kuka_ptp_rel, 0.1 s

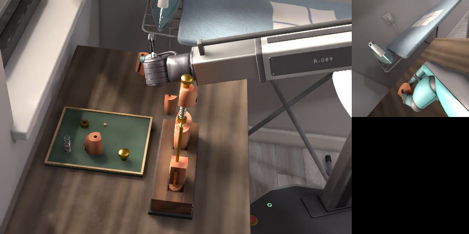R joints 21 72 144 -59 -78 -168, 575 -408 83, 37 -81 -45, -92 -25 -31, 4, tips 15 27 122, 16 61 122, 7 32 70, -8 29 64, -17 31 57. Torso joints 710. Base. Camera 930 810 1053, -26 -68 -69, -96 28 9

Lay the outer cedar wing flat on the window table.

PTP_REL {A1 0.77, A2 -1.62, A3 -19.2, A4 -4.53, A5 6.48, A6 -0.40}
GRIP(0.0)
